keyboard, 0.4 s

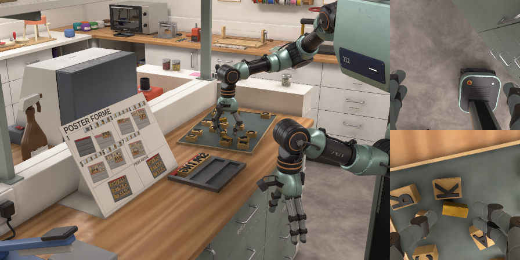R 131 701 1821, 0 100 0, -87 0 49, 48, tips 0 -33 146, 12 32 147, -12 32 147. L 229 653 1053, 0 100 0, -29 0 96, 126, tips 0 75 145, 12 -74 147, -12 -74 147. Base. Camera 760, 0 36 93, 100 0 0

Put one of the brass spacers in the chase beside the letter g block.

R> f22
